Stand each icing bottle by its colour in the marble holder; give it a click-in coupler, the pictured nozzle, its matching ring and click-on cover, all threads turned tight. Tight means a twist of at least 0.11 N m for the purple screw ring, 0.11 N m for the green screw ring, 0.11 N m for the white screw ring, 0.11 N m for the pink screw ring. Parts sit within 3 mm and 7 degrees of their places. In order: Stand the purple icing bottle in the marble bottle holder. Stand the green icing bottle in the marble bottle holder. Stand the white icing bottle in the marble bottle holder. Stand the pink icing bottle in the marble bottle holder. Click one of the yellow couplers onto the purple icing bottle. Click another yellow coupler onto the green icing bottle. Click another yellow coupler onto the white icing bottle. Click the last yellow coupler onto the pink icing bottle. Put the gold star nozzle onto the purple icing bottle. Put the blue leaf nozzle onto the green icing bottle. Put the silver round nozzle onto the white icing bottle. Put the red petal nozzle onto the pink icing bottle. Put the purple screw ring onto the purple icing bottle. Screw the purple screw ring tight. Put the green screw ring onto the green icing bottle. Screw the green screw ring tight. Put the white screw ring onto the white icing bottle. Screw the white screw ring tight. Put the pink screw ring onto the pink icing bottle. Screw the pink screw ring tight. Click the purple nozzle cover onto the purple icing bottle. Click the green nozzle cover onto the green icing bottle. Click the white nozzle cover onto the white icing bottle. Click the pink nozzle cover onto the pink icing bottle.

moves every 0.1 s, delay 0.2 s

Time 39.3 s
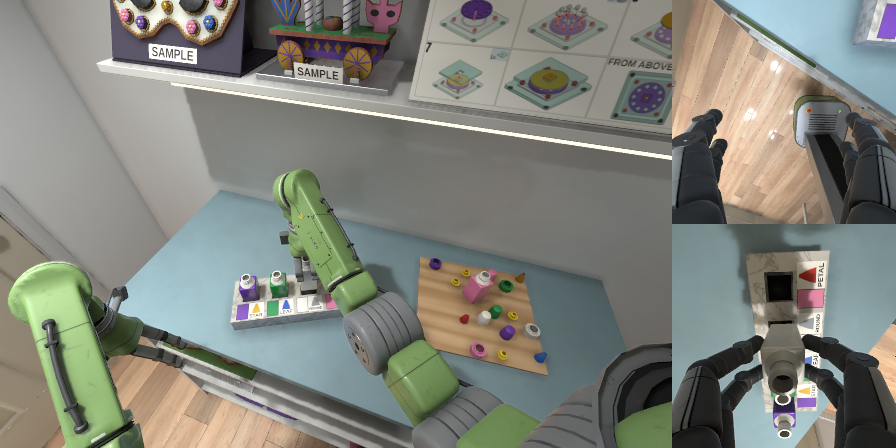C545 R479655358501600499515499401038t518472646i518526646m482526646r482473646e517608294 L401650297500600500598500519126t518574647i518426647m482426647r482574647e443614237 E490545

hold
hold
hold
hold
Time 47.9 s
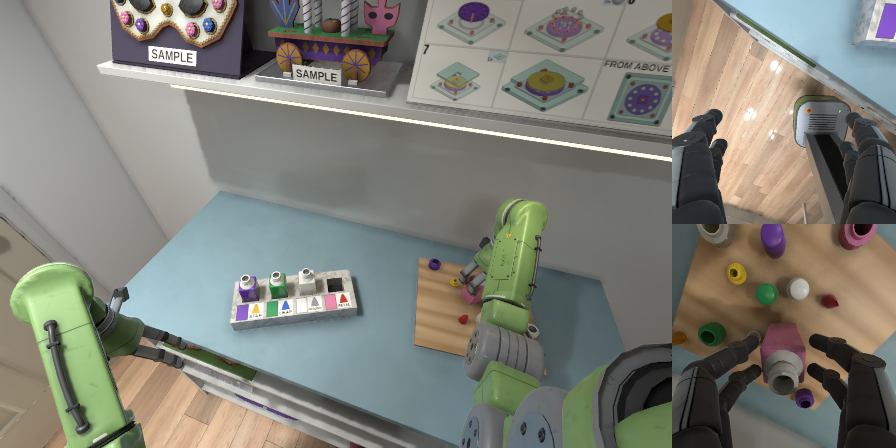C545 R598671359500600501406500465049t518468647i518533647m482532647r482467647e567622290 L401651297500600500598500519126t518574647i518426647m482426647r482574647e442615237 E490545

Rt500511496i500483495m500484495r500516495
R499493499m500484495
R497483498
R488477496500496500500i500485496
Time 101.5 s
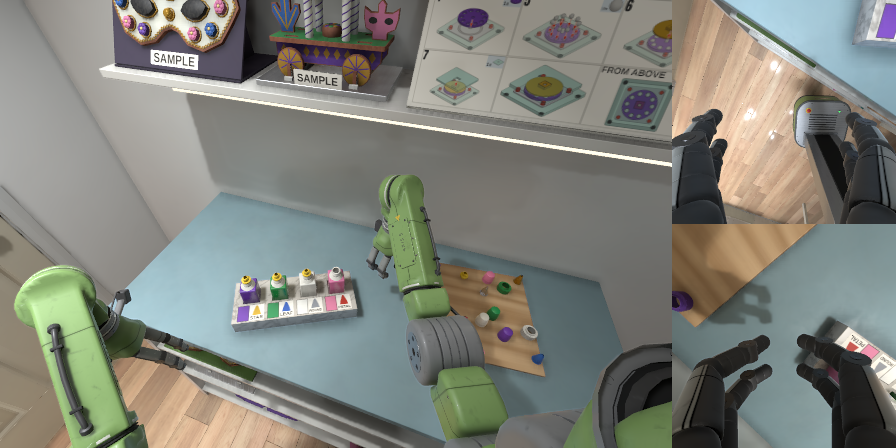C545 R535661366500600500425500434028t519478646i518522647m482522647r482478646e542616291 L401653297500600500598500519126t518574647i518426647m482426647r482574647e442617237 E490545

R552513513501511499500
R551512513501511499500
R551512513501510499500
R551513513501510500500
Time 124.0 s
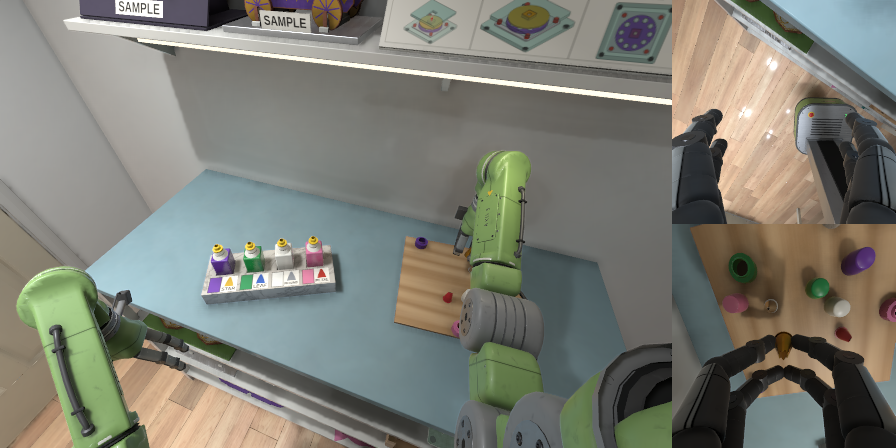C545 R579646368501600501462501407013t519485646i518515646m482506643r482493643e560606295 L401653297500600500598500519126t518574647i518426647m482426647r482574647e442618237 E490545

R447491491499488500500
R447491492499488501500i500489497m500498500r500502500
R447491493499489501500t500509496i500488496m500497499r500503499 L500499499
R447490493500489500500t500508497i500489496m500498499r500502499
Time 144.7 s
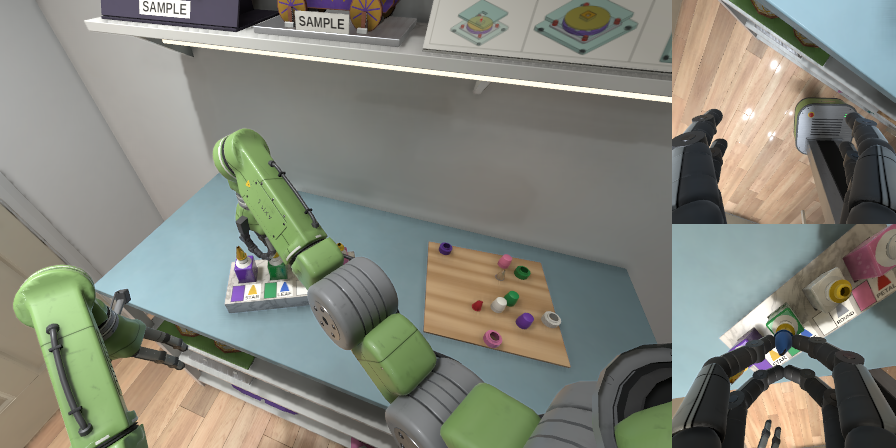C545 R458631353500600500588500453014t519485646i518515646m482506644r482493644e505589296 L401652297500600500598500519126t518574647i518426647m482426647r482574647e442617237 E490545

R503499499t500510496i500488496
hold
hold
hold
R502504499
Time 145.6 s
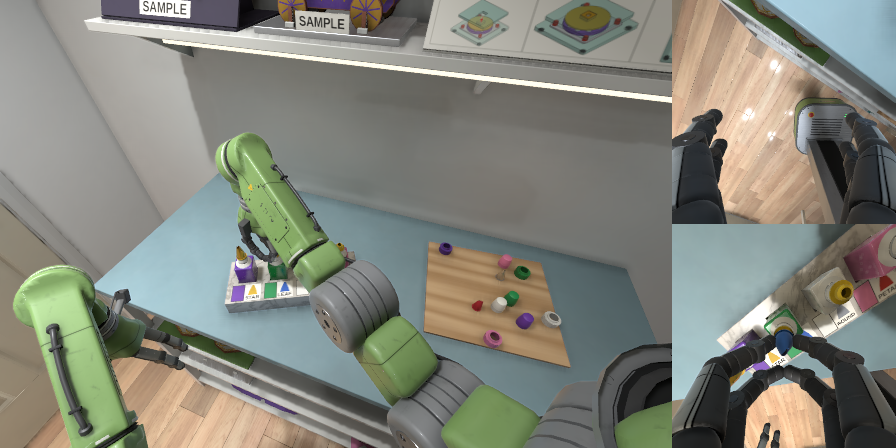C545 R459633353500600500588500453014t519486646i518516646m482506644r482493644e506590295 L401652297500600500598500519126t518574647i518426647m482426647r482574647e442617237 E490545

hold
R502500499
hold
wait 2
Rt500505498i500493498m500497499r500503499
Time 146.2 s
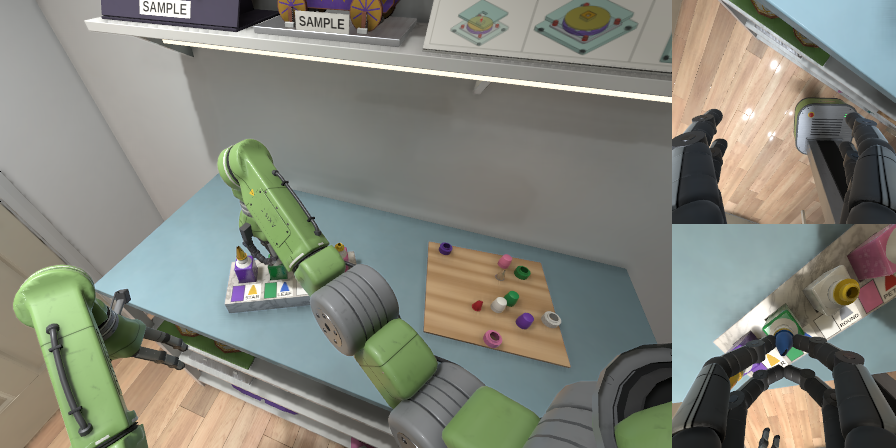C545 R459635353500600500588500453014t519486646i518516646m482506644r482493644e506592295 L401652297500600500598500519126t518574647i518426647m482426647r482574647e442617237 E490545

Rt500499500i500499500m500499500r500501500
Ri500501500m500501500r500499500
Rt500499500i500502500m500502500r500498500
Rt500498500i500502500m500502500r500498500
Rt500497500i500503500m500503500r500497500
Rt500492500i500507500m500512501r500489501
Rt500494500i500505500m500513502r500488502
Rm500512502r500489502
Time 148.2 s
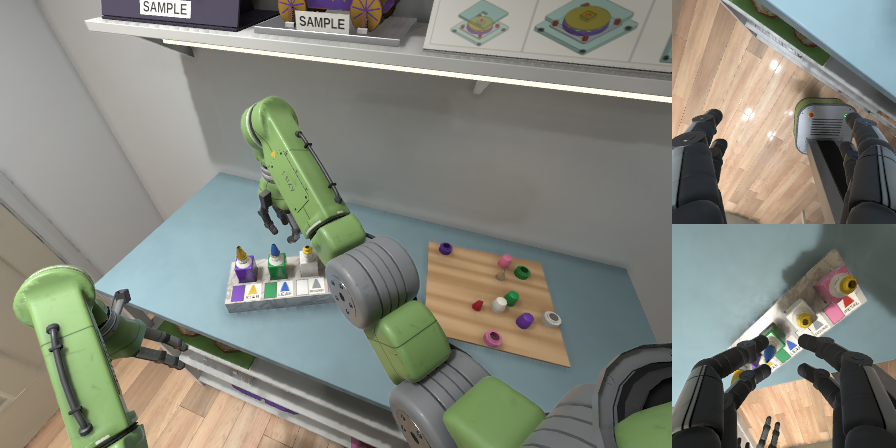C545 R470620360500600500584500446030t519477646i518523647m482523647r482477647e513581299 L401652297500600500598500519126t518574647i518426647m482426647r482574647e442617238 E490545

R552506510500510499500
R553505507500509499500
R553507505500509500500
R553510502500510500500
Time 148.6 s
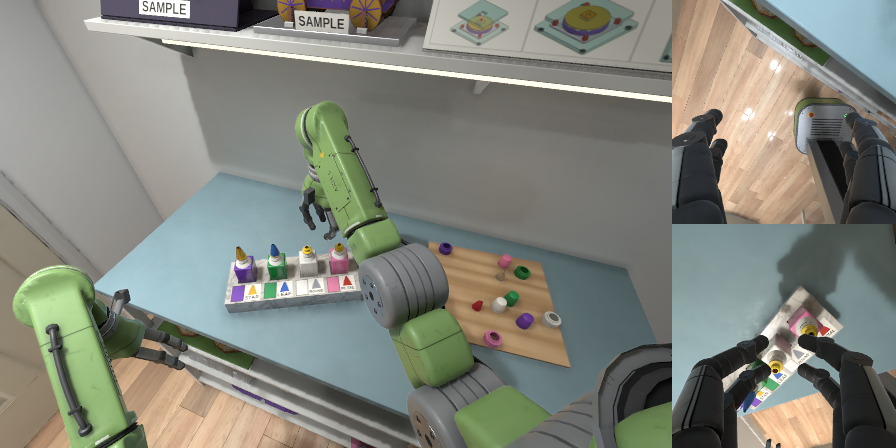C545 R494625368500600499575500433030t519477646i518523647m482523647r482477647e523585300 L401652297500600500598500519126t518574647i518426647m482426647r482574647e442617237 E490545

R553511500500510499500
R552512497500510499500
R552512496500510499500
R552513494500510499500
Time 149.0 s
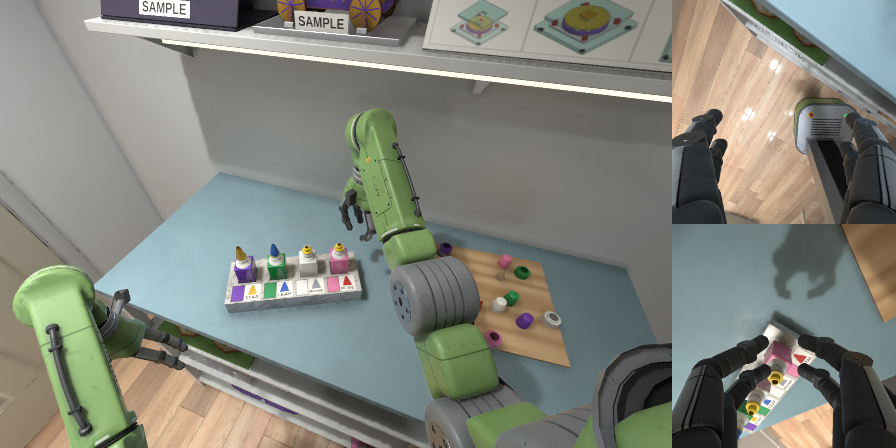C545 R517629370499600500564500423030t519477646i518523647m482523647r482477647e534589298 L401652297500600500598500519126t518574647i518426647m482426647r482574647e442617237 E490545

R552513493500510500500e521505491
R551513492500510500500
R551512492500510499500
R551513492500510499500
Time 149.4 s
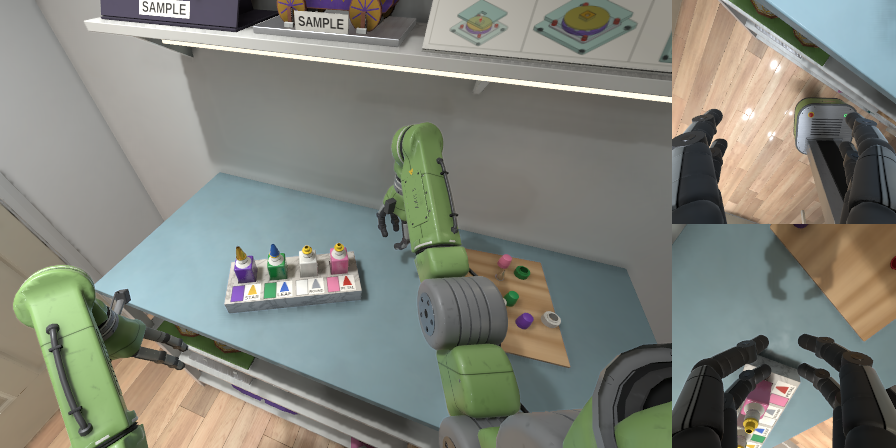C545 R539635368499600500552500415030t519477646i518523647m482523647r482477647e544594294 L401653297500600500598500519126t518574647i518426647m482426647r482574647e442618237 E490545

R551512492500509499500
R550513491500509500500
R551513491500510500500
R551512492500510499500
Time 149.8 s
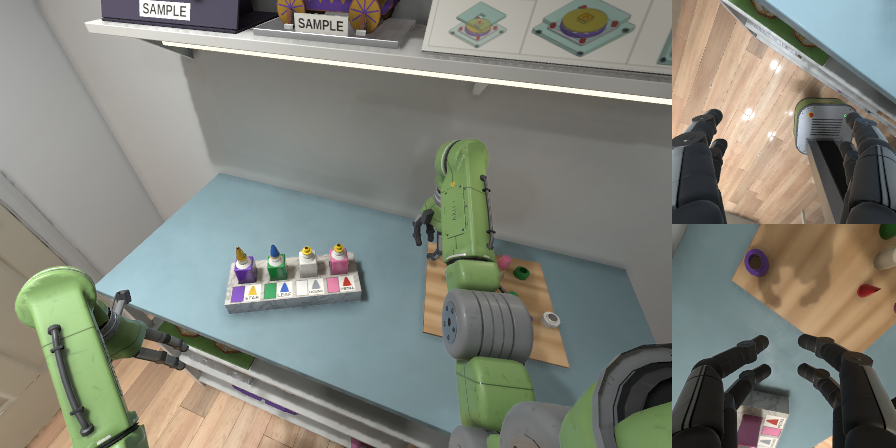C545 R561641366500600500539500408030t519477646i518523647m482523647r482477647e552598292 L401653297500600500598500519126t518574647i518426647m482426647r482574647e442618237 E490545

R552512493500509499500
R551512494500508499500
R549512496500508499500
R544511497500507499500
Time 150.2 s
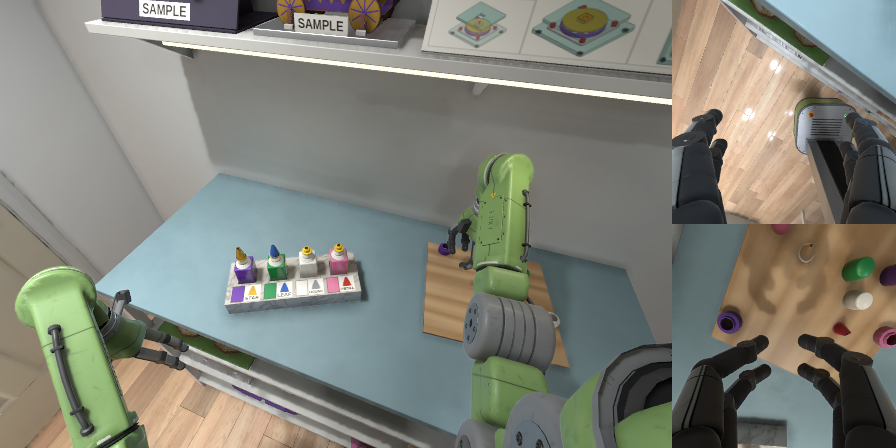C545 R580646363500600500527500404030t519477646i518523647m482523647r482477647e561601291 L401653297500600500598500519126t518574647i518426647m482426647r482574647e442618237 E490545

R535511498501506500500
R526511499501505500500
R517510499
R509507499500501499500
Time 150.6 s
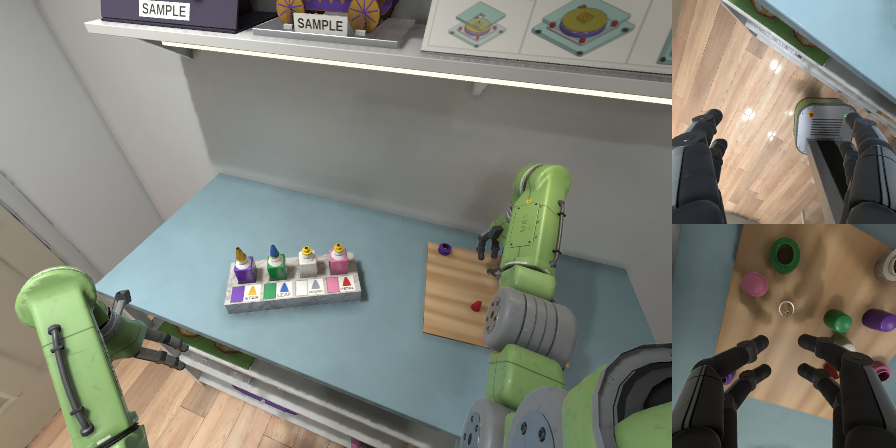C545 R602652362499600499515500401030t519477646i518523647m482523647r482477647e570602294 L401653297500600500598500519126t518574647i518426647m482426647r482574647e441618237 E490545

hold
hold
hold
hold
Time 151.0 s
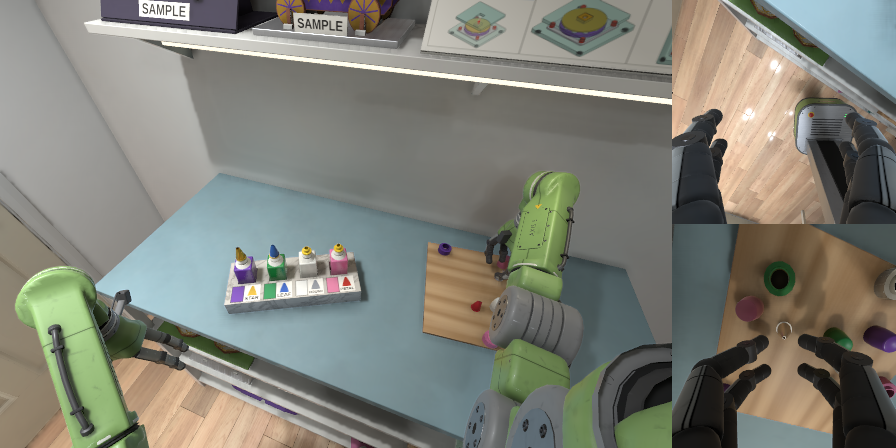C545 R607656362499600499513499401030t519477646i518523647m482523647r482477647e572603295 L401653297500600500598500519126t518574647i518426647m482426647r482574647e441618237 E490545

hold
R498499499
hold
R498499499
hold
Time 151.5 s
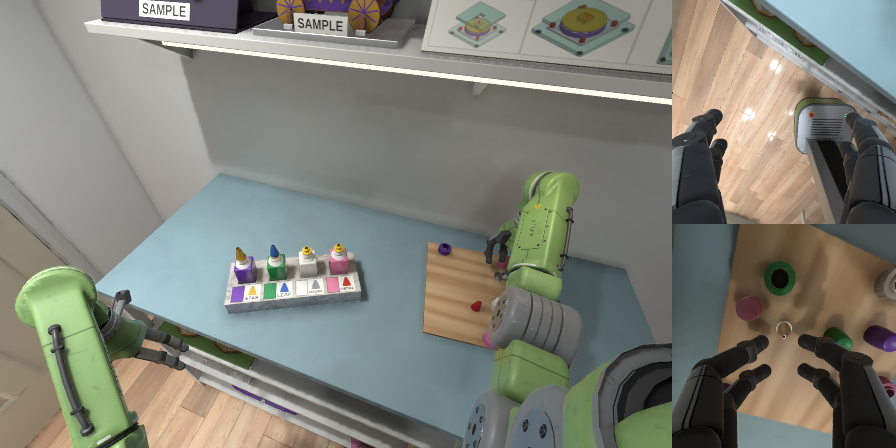C545 R607656362500600499513499401030t519477646i518523647m482523647r482477647e572604295 L401653297500600500598500519126t518574647i518426647m482426647r482574647e441618237 E490545

hold
R500505498501500499500
R500513498
R500518498
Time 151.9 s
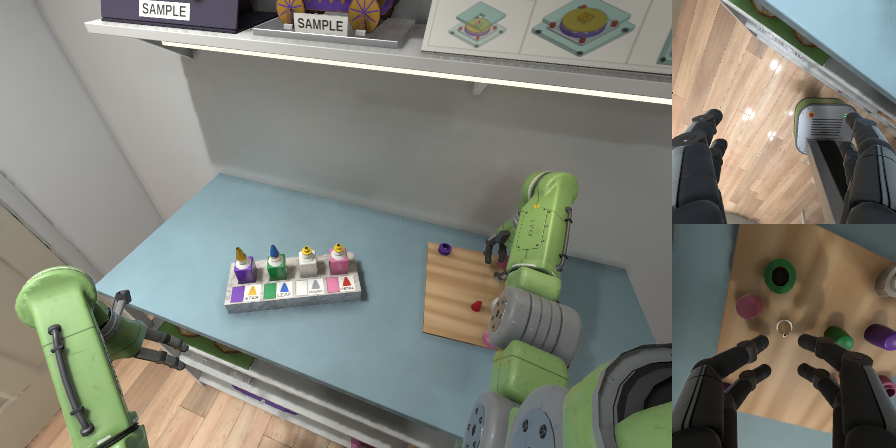C545 R607656362500600499513499401030t519477646i518523647m482523647r482477647e572604295 L401653297500600500598500519126t518574647i518426647m482426647r482574647e441618237 E490545

R500519499
R500516499
R499511499
R499505499
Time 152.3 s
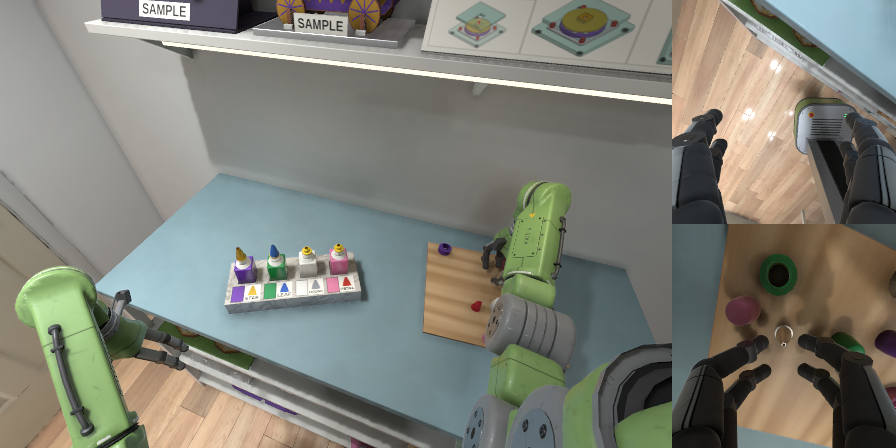C545 R607663362500600500513500401030t519477646i518523647m482523647r482477647e572608294 L401653297500600500598500519126t518574647i518426647m482426647r482574647e441618237 E490545

hold
hold
Rt500502500i500497500m500497500r500503500
Rt500508500i500495500m500495500r500505500
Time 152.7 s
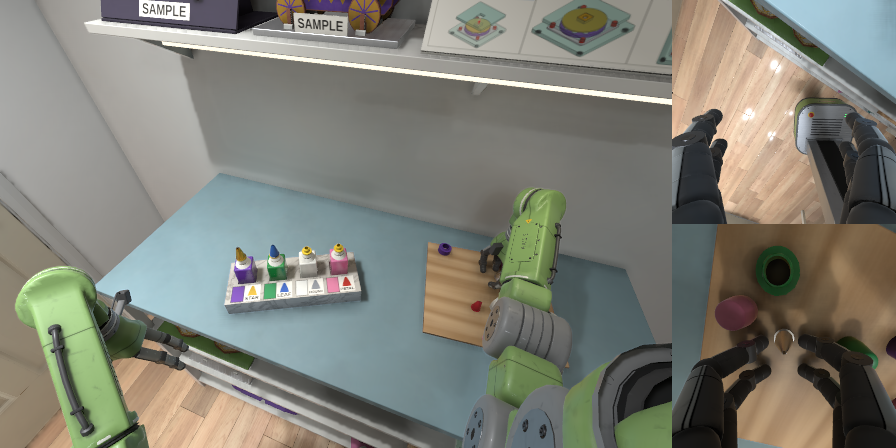C545 R607666362500600500513500401031t519477646i518523647m482523647r482477647e571609294 L401653297500600500598500519126t518574647i518426647m482426647r482574647e441618238 E490545

Rt500510500i500495500r500505500
Rt500504500i500494500m500495500r500505500
Rt500503500i500494500m500495500r500505500
Rm500495500r500505500
Rt500504499i500495498m500496498r500504498
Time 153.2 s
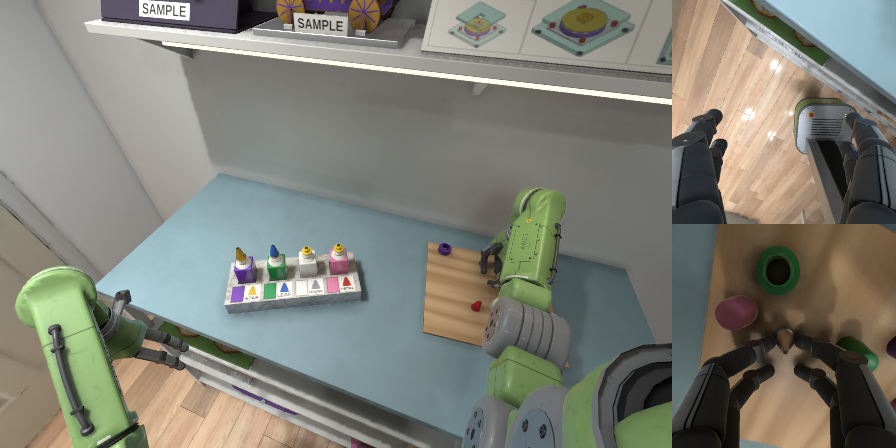C545 R607666362500600500513500401018t519485646i518519647m482518647r482482647e571609293 L401653297500600500598500519126t518574647i518426647m482426647r482574647e441618237 E490545

Rt500507498i500491496m500493497r500508497
R500498499t500510496i500487494m500490495r500510495
R499489499i500488495
R496479498t500511496i500487495m500494498r500506498
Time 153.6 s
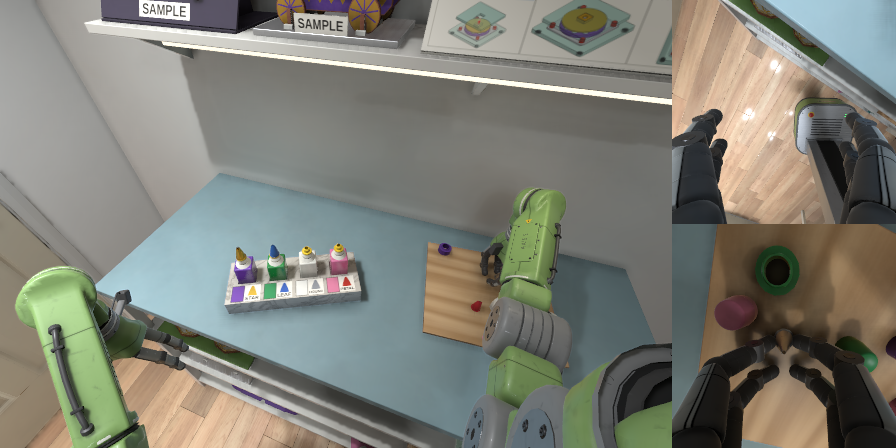C545 R607666362501600500513500401015t519485647i518516647m482512645r482488645e571609294 L401653297500600500598500519126t518574647i518426647m482426647r482574647e441618238 E490545

R485473498500497500500
R472473498500494501500
R459478499500492501500
R451482500500490500500
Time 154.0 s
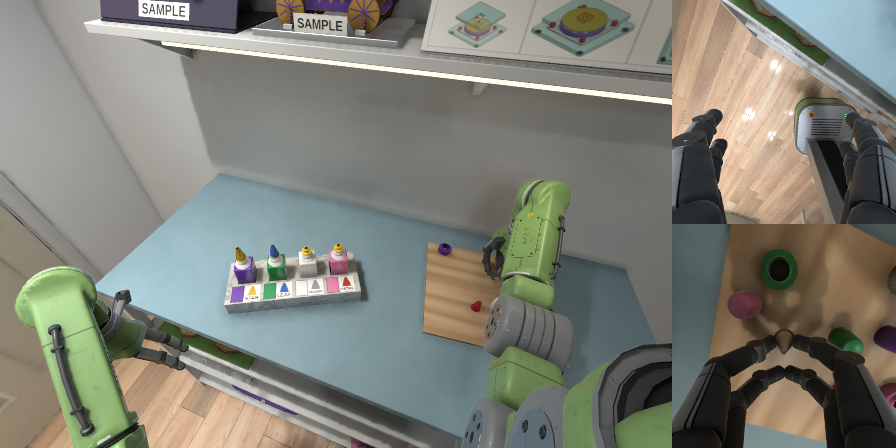C545 R604659362501600501514500401013t519486646i518516646m482507643r482493643e570607293 L401653297500600500598500519126t518574647i518426647m482426647r482574647e441618237 E490545

R447483501499489500500
R446483502499488501500
R446484503499488501500
R447484503500488501500
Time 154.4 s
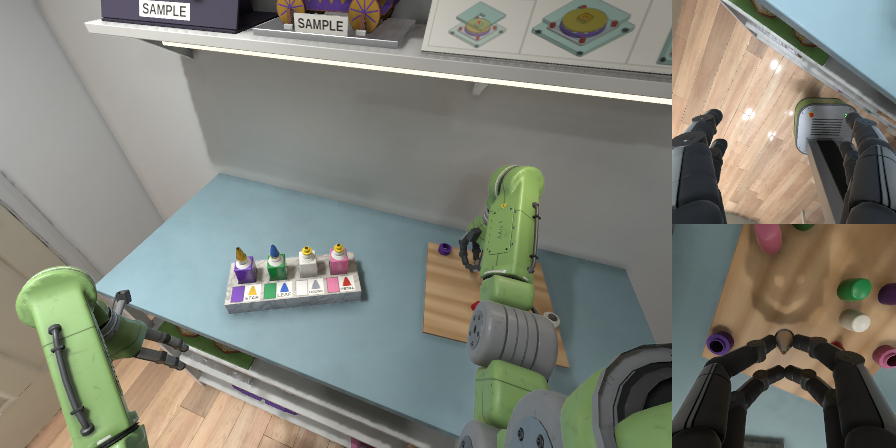C545 R585650362501600501528501404013t519486646i518516646m482507643r482494643e561605290 L401653297500600500598500519126t518574647i518426647m482426647r482574647e442618238 E490545

R448484503500487500500
R448484503500487500500
R447484503500487501500
R447483502500487501500
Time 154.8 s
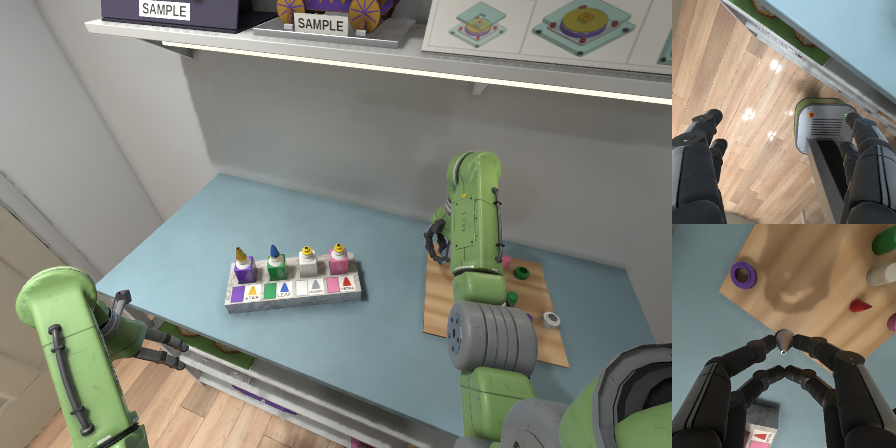C545 R562644363500600501545500411013t519486646i518516646m482507643r482494643e552601289 L401653297500600500598500519126t518574647i518426647m482426647r482574647e442618237 E490545

R448484502500487501500
R448483501500488501500
R448484500500488500500
R448484499500487500500
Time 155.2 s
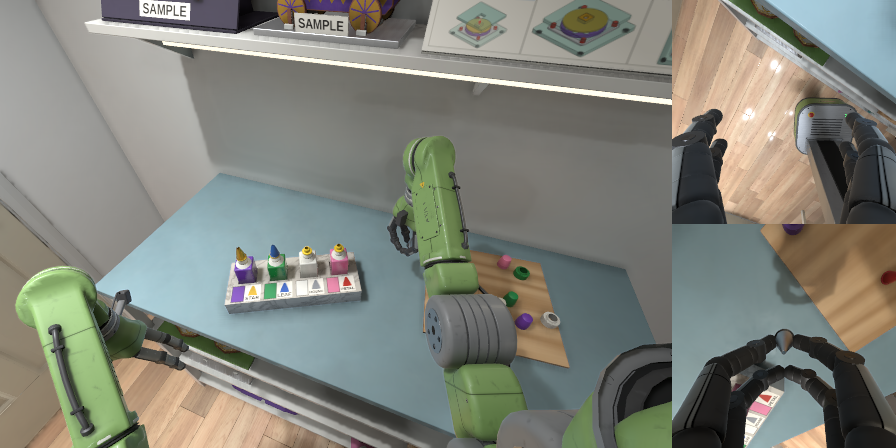C545 R539637365500600501562500421013t519486646i518516646m482507643r482494643e544597290 L401653297500600500598500519126t518574647i518426647m482426647r482574647e442618237 E490545

R448484497500487501500
R448486495500488501500
R447490493500488501500
R447493491500488501500
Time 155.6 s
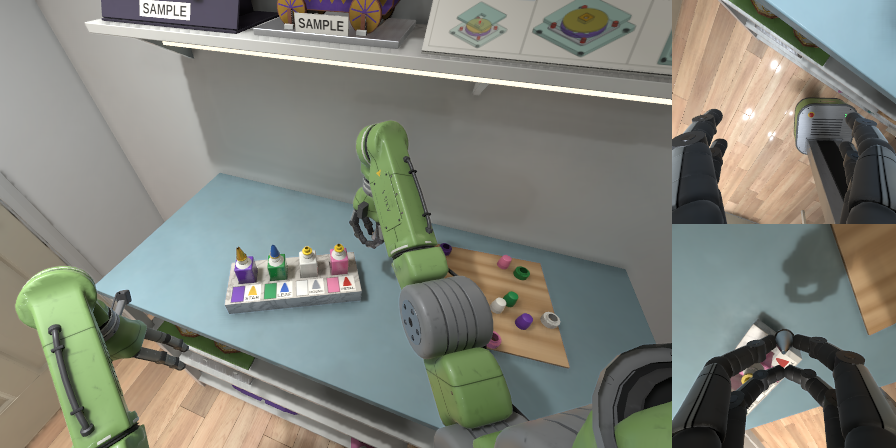C545 R517630364500600500575500434013t519486646i518516646m482507643r482494643e535591292 L401653297500600500598500519126t518574647i518426647m482426647r482574647e442618237 E490545

R449494489500488501500
R452496487500489501500
R459501487500491501500
R468506489501493500500
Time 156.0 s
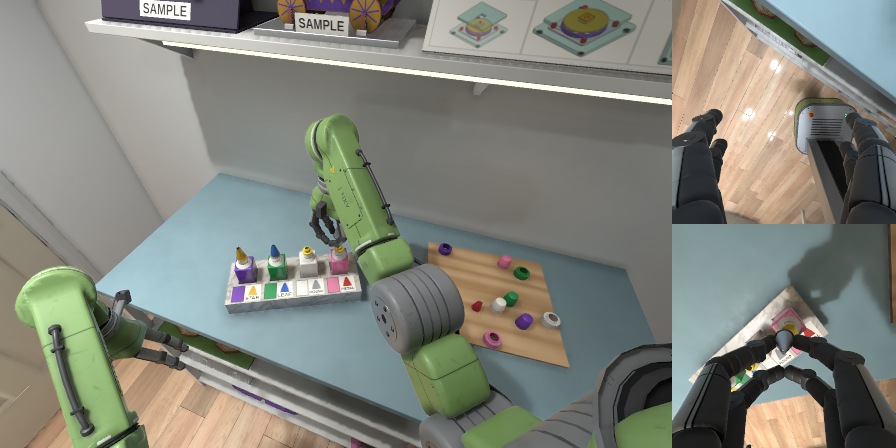C545 R494627360500600500586500449013t519486646i518516646m482507643r482494643e525588293 L401653297500600500598500519126t518574647i518426647m482426647r482574647e442618237 E490545

R480509492501495500500
R489510495500497501500
R496507497
hold
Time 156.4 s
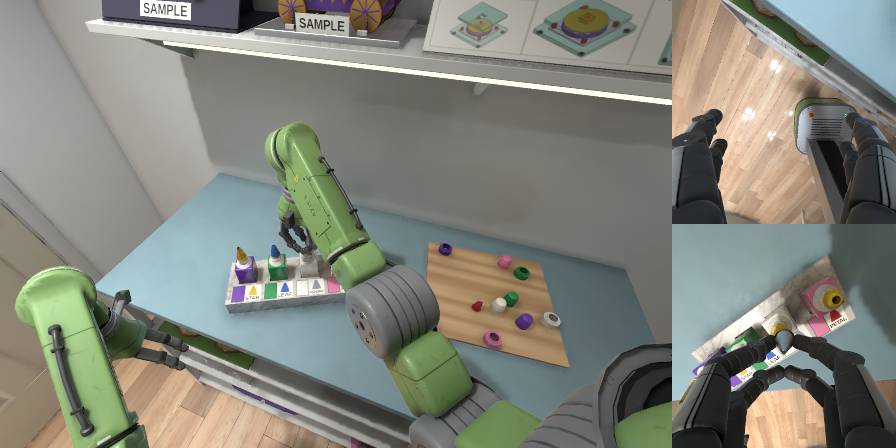C545 R479629356501600500591500459013t519486646i518516646m482507643r482494643e518589292 L401653297500600500598500519126t518574647i518426647m482426647r482574647e442618237 E490545

hold
hold
hold
R502500499
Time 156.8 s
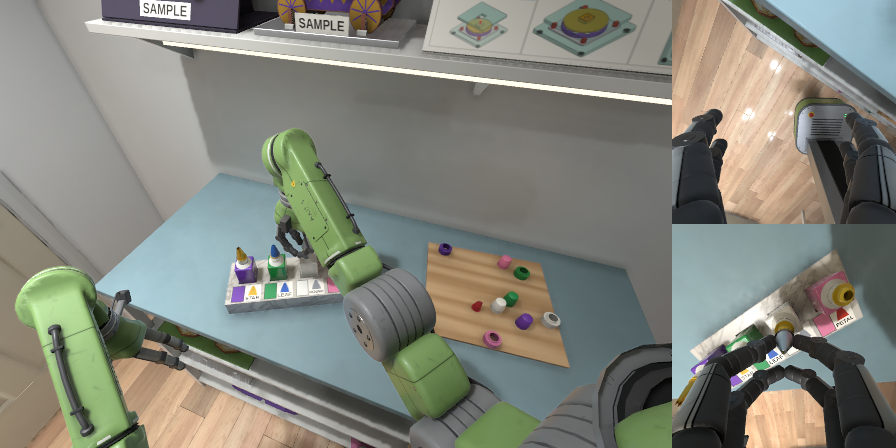C545 R478631355500600500592500460013t519486646i518516646m482507643r482494643e517590292 L401653297500600500598500519126t518574647i518426647m482426647r482574647e442618237 E490545

R503500499
hold
hold
hold
R501501500
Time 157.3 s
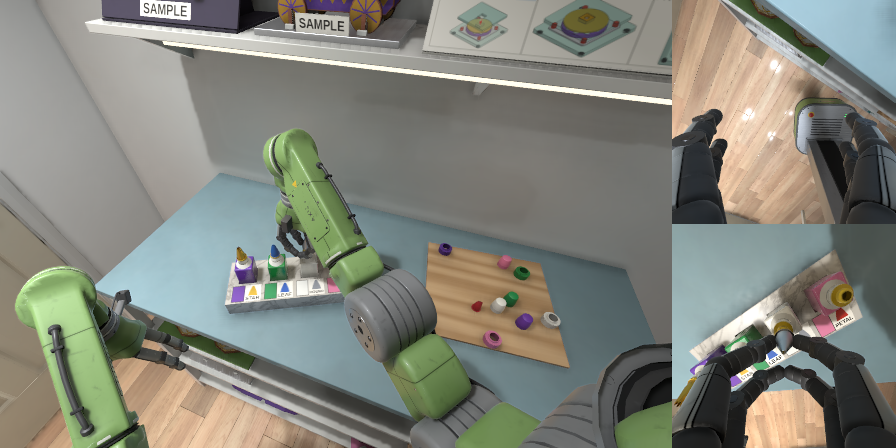C545 R478631355500600500592500460013t519486646i518516646m482507643r482494643e517590292 L401653297500600500598500519126t518574647i518426647m482426647r482574647e442618237 E490545

R501503502
R502505501
R502507500
R501508499
R501507499
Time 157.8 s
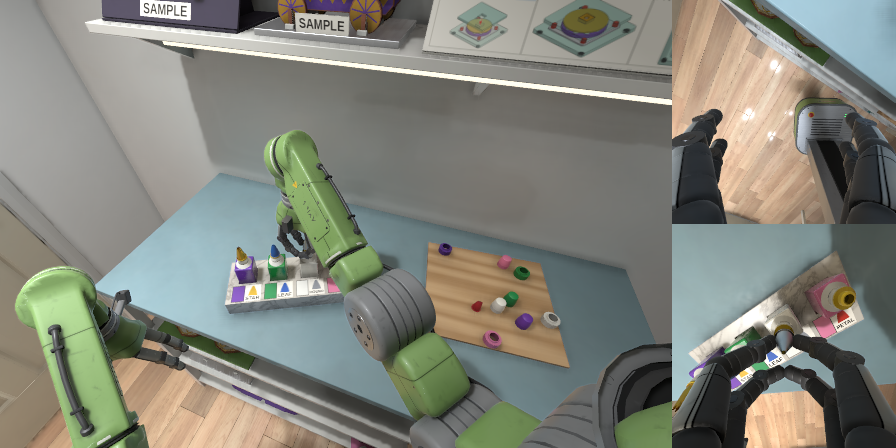C545 R479633356500600500592500460013t519486646i518516646m482507643r482494643e517591293 L401653297500600500598500519126t518574647i518426647m482426647r482574647e442618237 E490545

R501504499
R501501499i500488496
hold
hold
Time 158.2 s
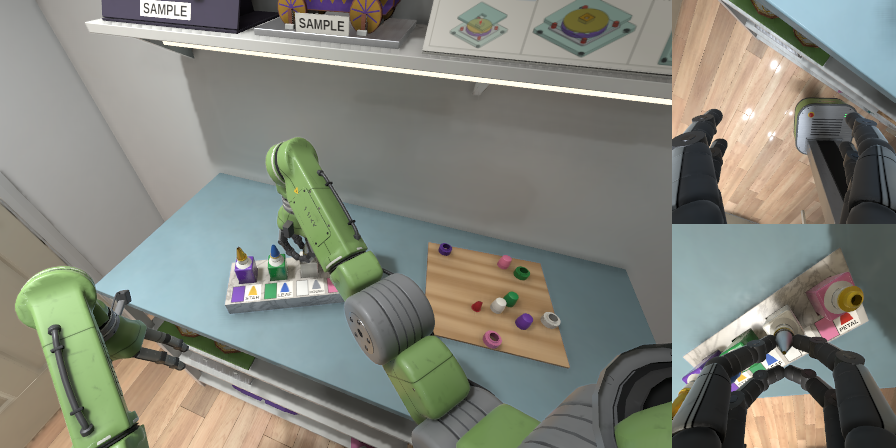C545 R479636356500600500592500460013t519486646i518516646m482507643r482494643e518594293 L401653297500600500598500519126t518574647i518426647m482426647r482574647e442618237 E490545

Rt500505498i500493498m500498499r500502499
Rt500499500i500499500m500499500r500501500
Ri500501500m500501500r500499500
Rt500498500i500501500m500502500r500498500
Rt500498500i500502500m500503500r500497500
Rt500497500i500503500m500503500r500497500
Rt500493500i500507500m500510502r500489502
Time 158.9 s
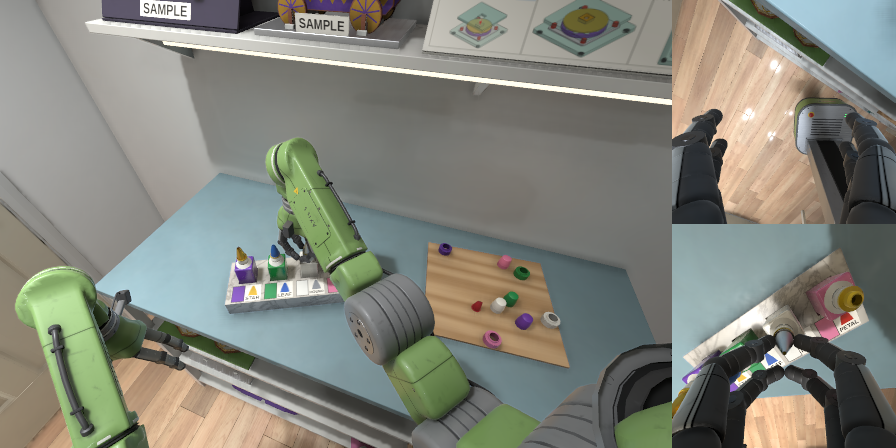C545 R479636356500600500592500460018t519484647i518518647m482508643r482492643e518594293 L401653297500600500598500519126t518574647i518426647m482426647r482574647e442618237 E490545

Ri500505500m500511503r500488503
Rm500511503r500489503
hold
Rm500504501r500496501
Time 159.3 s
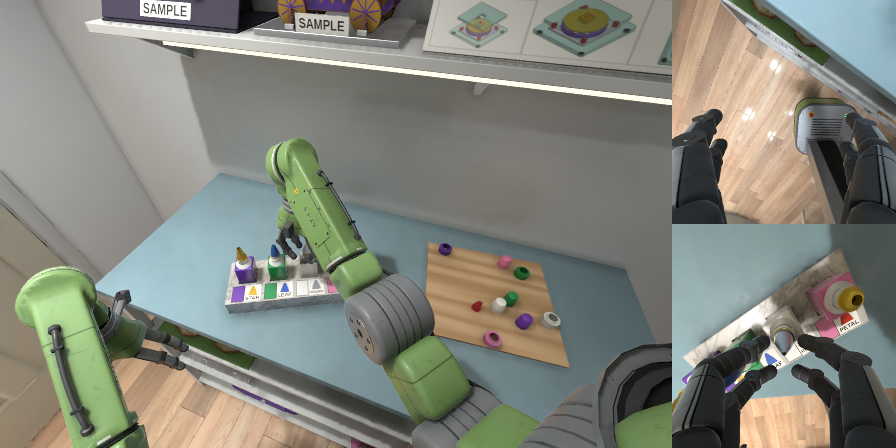C545 R479636356500600500592500460030t519477647i518523647m482517645r482482646e518594293 L401653297500600500598500519126t518574647i518426647m482426647r482574647e442618237 E490545

Rr500498500
R501494499
R501484499m500501500r500499500
R503472499500501500500
R507464498500502499500
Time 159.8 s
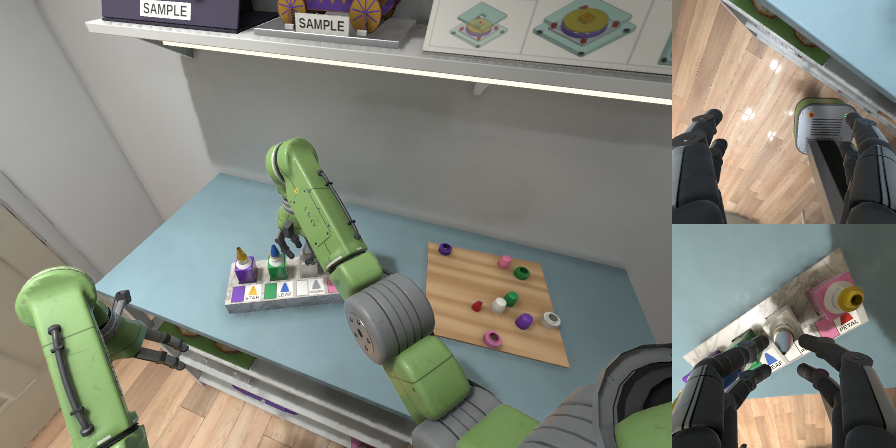C545 R479635356500600500592500460031t519477647i518523647m482522647r482477647e518593293 L401653297500600500598500519126t518574647i518426647m482426647r482574647e442618237 E490545

R516467498500505499500
R529480499500510500500
R539495502500515500500
R545508508500517500500
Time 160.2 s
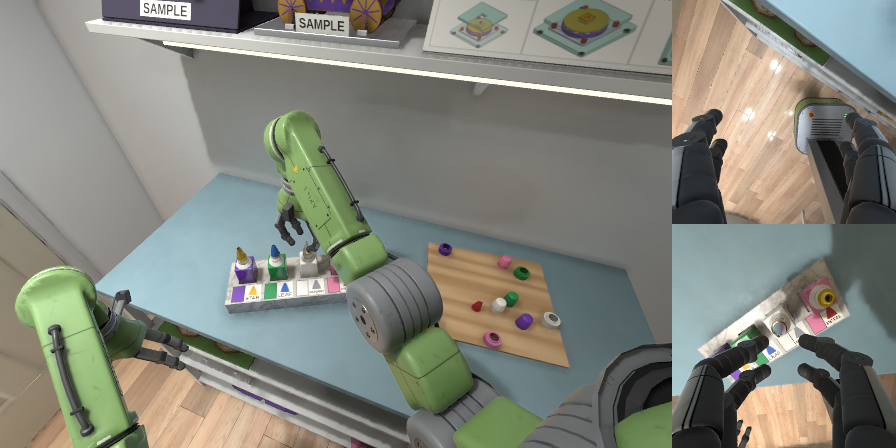C545 R482622356500600500590500456031t519477647i518524647m482523647r482477647e519584293 L401653297500600500598500519126t518574647i518426647m482426647r482574647e442618237 E490545

R545514513500518500500
R543513514500518500500
R542510513500518499500
R542508511500519499500
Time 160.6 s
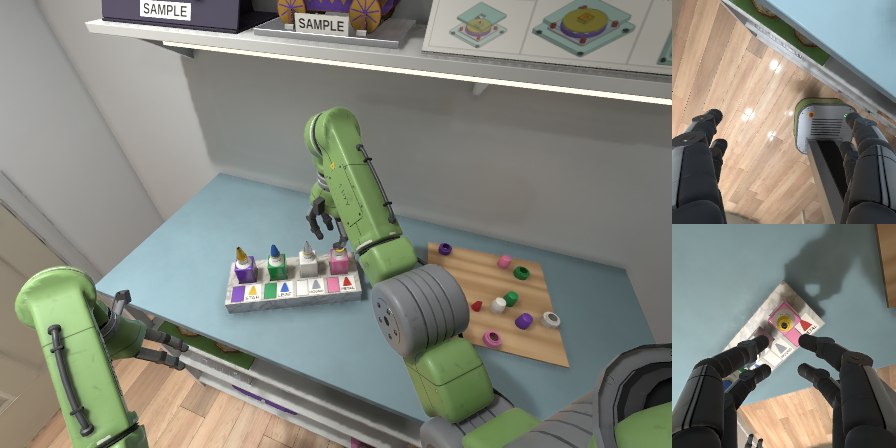C545 R499624360500600500577501436031t519477647i518524647m482523647r482477647e527587292 L401653297500600500598500519126t518574647i518426647m482426647r482574647e442618238 E490545

R543509507500519500500
R543511504500519500500
R543513500500519499500
R543513496500519499500
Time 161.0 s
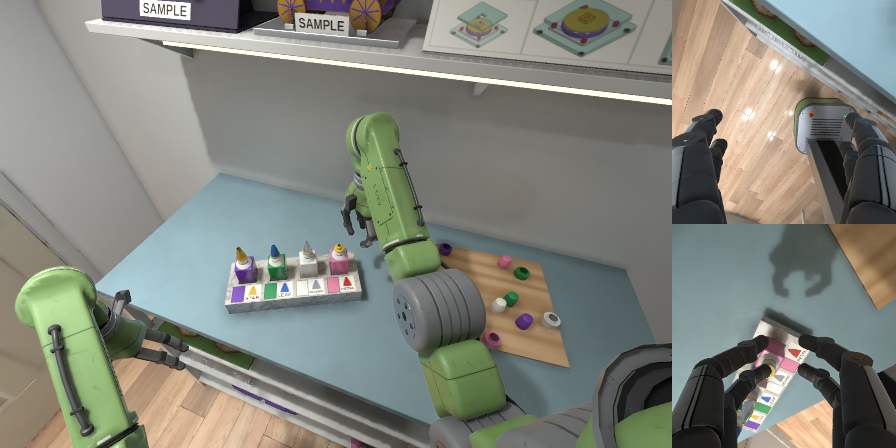C545 R517628365500600500556500417031t519477647i518524647m482523647r482477647e535591294 L401653297500600500598500519126t518574647i518426647m482426647r482574647e442618237 E490545

R542513492500518500500
R541513490500518500500
R541513488500519499500
R541513486500519499500
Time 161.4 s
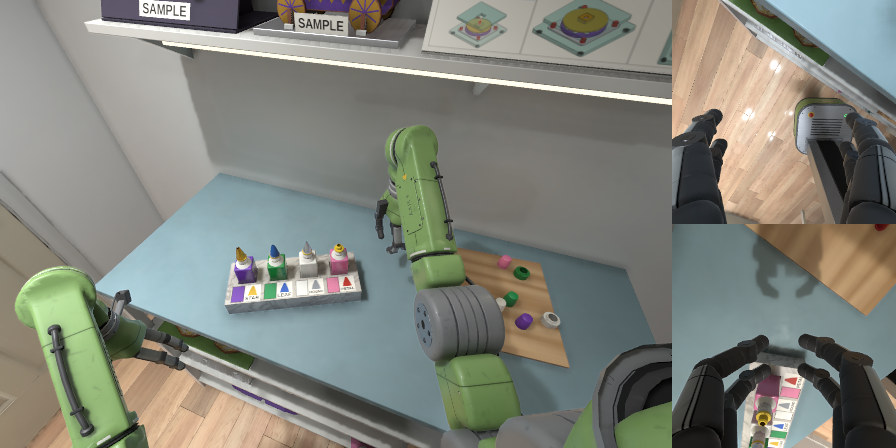C545 R535634364500600500531500405031t519477647i518524647m482523647r482477647e542597292 L401653297500600500598500519126t518574647i518426647m482426647r482574647e442618237 E490545

R541514484500519500500
R540514483500519500500
R540514481500519499500
R540514479499518499500
